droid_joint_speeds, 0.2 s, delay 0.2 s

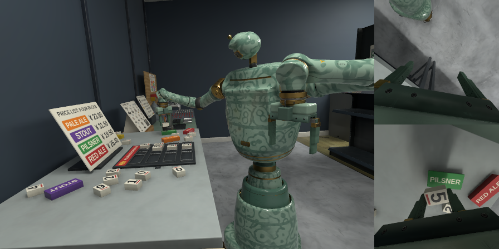R joints -25 64 55 100 124 -142 -43, 289 -624 936, -1 -2 -100, -100 8 1, 49. L joints 116 80 -98 119 135 -117 78, 402 387 1003, 0 -1 -100, 0 100 -1, 110. Torso joints 284. Base. Camera 968 714 1188, -54 -83 -18, -83 55 -7

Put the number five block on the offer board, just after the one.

[-0.11, 0.10, -0.17, 0.61, 0.10, 0.25, -0.78, 0.68, 0.02, 0.01, 0.01, 0.01, 0.03, -0.03, 0.02, 0.00, -0.006, 0.000, 0.000, 0.00]
